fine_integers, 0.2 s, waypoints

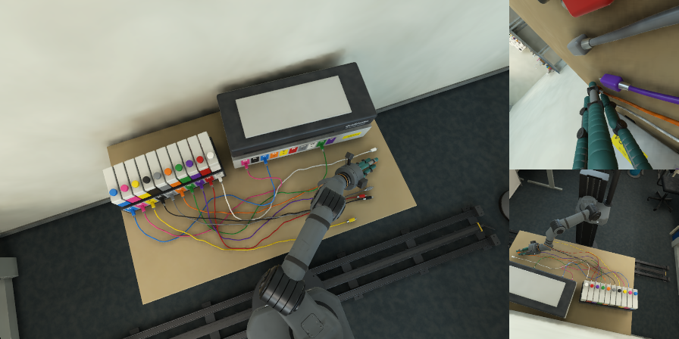R 521 -506 23, 21 -88 -43, -11 42 -90, 26. Base. Camera 315 97 1303, 26 -8 -96, -32 -95 -1
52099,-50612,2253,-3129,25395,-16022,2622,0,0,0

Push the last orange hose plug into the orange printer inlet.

51942,-50686,1976,-3118,25421,-15992,0,3,-1,0
